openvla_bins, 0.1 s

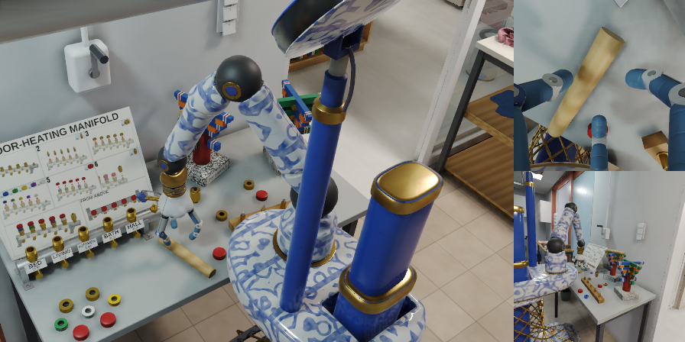R -214 169 1591, -2 80 61, 62 -46 63, 60, tips 0 -38 146, 33 19 147, -33 19 146. Base. Camera 1964, 9 -76 -64

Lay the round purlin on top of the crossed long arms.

128 128 128 128 128 128 107 128 128 128 128 128 128 128 128 128 128 128 128
